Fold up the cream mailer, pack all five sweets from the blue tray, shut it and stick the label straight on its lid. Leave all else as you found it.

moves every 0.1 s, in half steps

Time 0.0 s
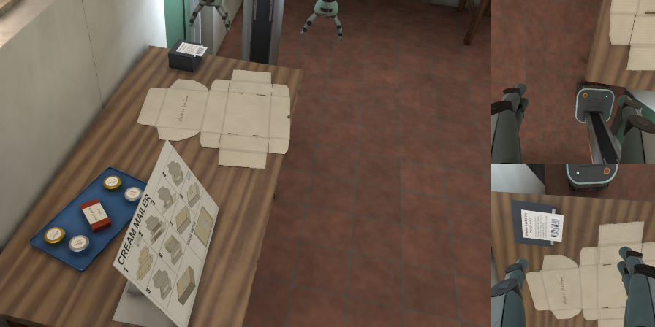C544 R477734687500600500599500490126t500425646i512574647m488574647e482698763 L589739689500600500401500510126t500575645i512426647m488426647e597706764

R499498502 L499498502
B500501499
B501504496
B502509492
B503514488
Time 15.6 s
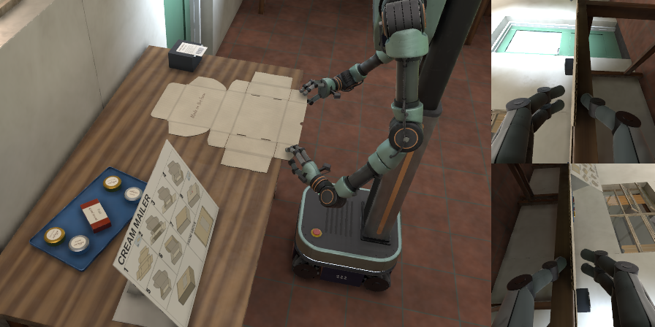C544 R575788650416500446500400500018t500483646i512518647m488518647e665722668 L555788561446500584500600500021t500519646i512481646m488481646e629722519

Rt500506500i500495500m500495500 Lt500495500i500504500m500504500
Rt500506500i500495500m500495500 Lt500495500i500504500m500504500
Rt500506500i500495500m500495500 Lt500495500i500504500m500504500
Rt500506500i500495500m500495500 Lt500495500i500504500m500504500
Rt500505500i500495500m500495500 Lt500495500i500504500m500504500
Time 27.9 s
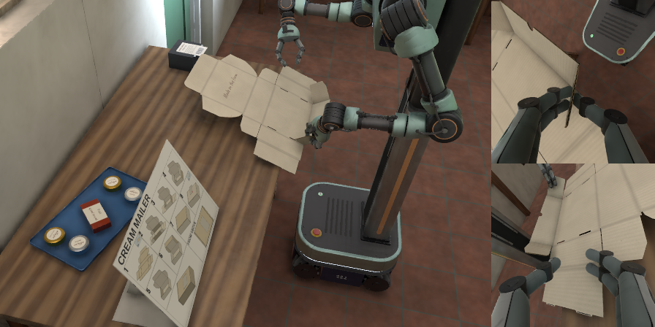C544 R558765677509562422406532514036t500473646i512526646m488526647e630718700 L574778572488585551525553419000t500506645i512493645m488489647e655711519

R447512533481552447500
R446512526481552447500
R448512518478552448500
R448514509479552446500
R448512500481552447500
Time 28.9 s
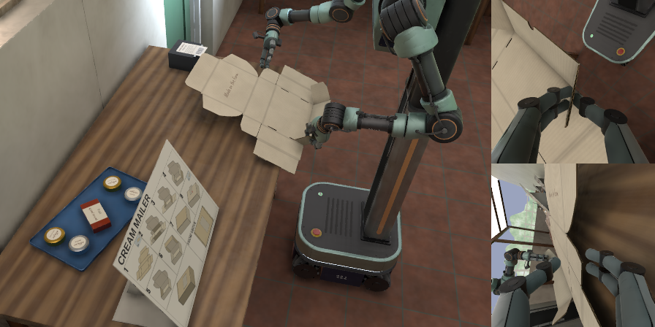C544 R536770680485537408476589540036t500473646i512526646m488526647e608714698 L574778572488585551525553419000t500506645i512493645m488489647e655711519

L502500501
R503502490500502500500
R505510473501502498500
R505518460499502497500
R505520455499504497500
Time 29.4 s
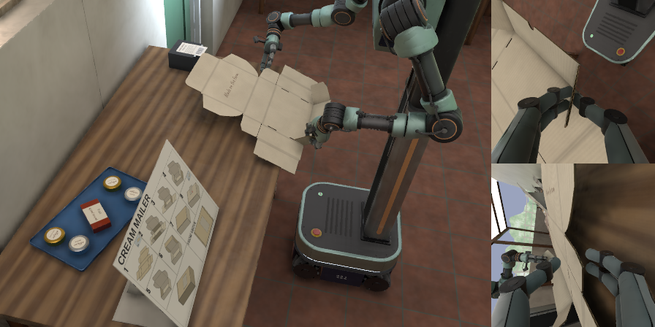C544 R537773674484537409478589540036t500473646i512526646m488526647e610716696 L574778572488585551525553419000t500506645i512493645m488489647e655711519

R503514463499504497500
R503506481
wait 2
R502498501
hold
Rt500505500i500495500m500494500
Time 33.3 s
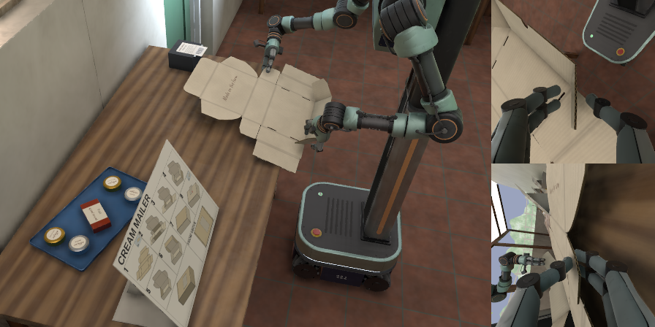C544 R537774671483537409480589540000t500493645i512507646m488506646e612718694 L574777571488585551525552419036t500527646i512474647m488474646e655711518

R503484499 L507458474
R501482498 L509454471
R501486498 L488460471500490487500
L452472470501470464500
L424482469502456449500
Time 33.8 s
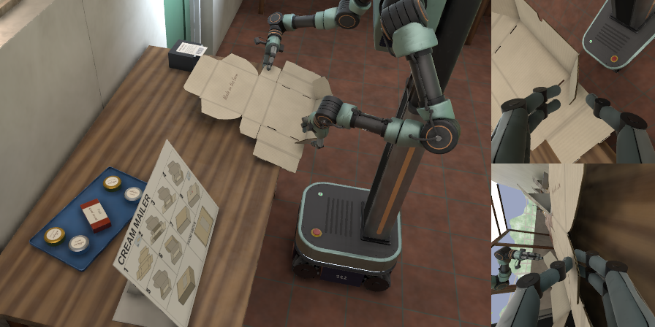C544 R537771671483537409479589540000t500493645i512507646m488506646e614718694 L568767564495586550544547423036t500527646i512474647m488474646e644706499

L417488472501452442500
R500498500 L420490476502452440500
L426490481501452442500
L429492485501450442500
L429496492501450442500
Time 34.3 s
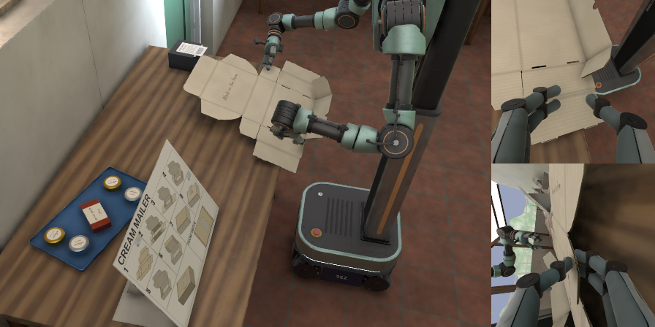C544 R537771671483537409480589540000t500493645i512507646m488506646e614718694 L548765558518582555588511454036t500527646i512474647m488474646e616714501

L431498498501450442500
L434500501501452442500
L438502506501452442500
L440504511501450442500
L442508517501450442500
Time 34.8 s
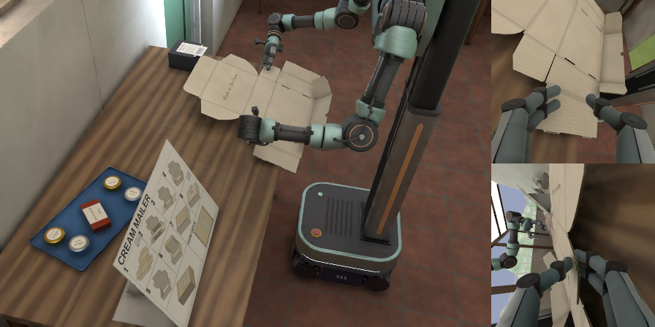C544 R537771671483537409480589540000t500493645i512507646m488506646e614718694 L531766560531567568592461496036t500527646i512474647m488474646e594718513

L442510519501452442500
L442512524500452444500
L442512528499452443500
L446514535500452444500
L445516541501450442500
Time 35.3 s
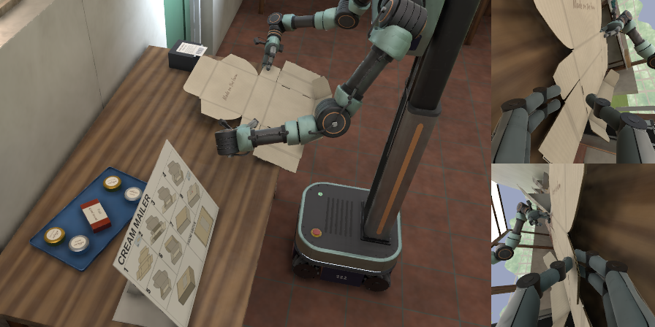C544 R537771671483537409480589540000t500493645i512507646m488506646e614718694 L516769568530549582553420528036t500527646i512474647m488474646e575715524

L460514533499462454500
L480506517498480478500
hold
hold
hold
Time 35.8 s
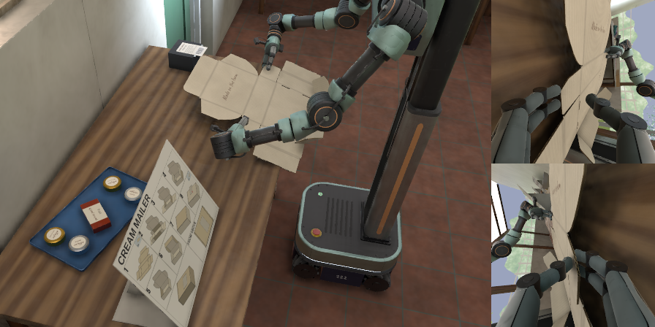C544 R537771671483537409479589540000t500493645i512507646m488506646e614718694 L511771572525545586537414535036t500527646i512474647m488474646e570713528

L503500499500500500500
L503502504
L509510518497500496500
L515518533494498495500
L517524541492498494500
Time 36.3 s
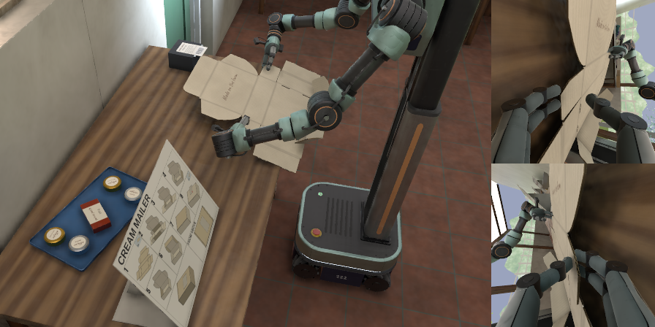C544 R537771671483537409480589540000t500493645i512507646m488506646e614718694 L513774576526547585534414537036t500527646i512474647m488474646e570714530

L517524541492498494500
L511514526496498495500
hold
hold
Rt500522487
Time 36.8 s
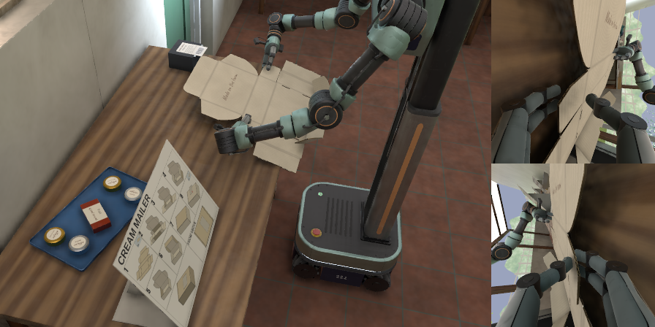C544 R537771671483537409480589540000t500493645i512507646m488506646e614718694 L515777581527548584531414540036t500527646i512474647m488474646e572715533

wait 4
L501496498
hold
hold
hold
Lt500494500i500505500m500505500
hold
Lt500494500i500505500m500505500
Lt500494500i500505500m500505500
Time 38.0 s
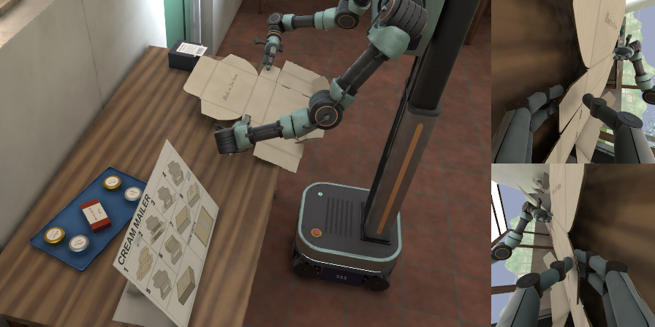C544 R537771671483537409480589540000t500493645i512507646m488506646e614718694 L514777580527548584531414540026t500522646i512479647m488478646e571715533

Lt500494500i500505500m500505500
Lt500494500i500505500m500505500
Lt500494500i500505500m500505500
Lt500494500i500505500m500505500
Lt500494500i500505500m500505500
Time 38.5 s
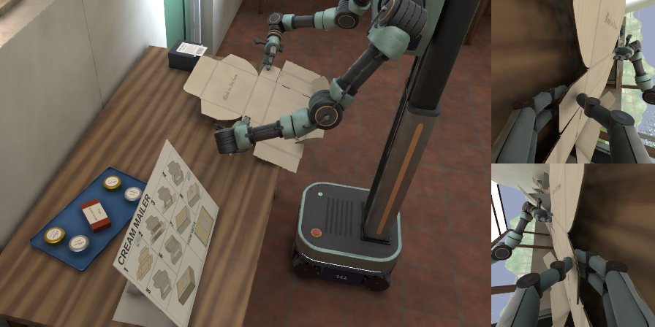C544 R537771671483537409480589540000t500493645i512507646m488506646e614718694 L514777580527548584531414540010t500512646i512486647m488485647e571715533

Lt500494500i500505500m500505500
Lt500494500i500505500m500505500
Lt500499500i500505500m500500499
Lt500498499i500501499m500502499
Lt500489494i500508496m500509496
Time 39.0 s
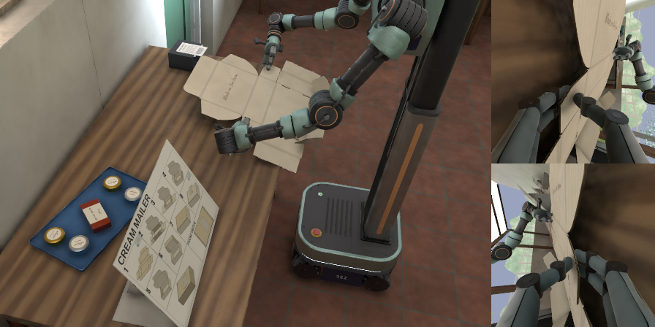C544 R537771671483537409480589540000t500493645i512507646m488506646e614718694 L514777580527548584531414540003t500509646i512490647m488487647e571715533

Lt500479489i500514493m500517493
L503498499t500473484i500520490m500522490
hold
Lt500476485
hold
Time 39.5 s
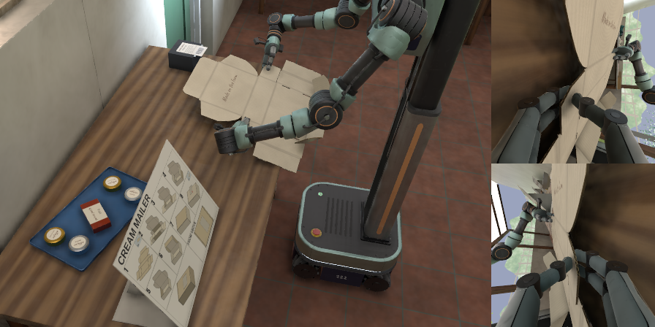C544 R537771671483537409480589540000t500493645i512507646m488506646e614718694 L515777581527548584531414540000t500505645i512491646m488490646e572715533

R496510498508488515500 L500498496509514521500
R489526494518470539500t500522488i500480489m500480489 L499498493524534549500
R482534491525458547500 L494504490523544560500
R477536488534454543500 L489518494504546556500i500521489m500517491
R482524491533460540500i500477488m500482490 L492518498493538553500
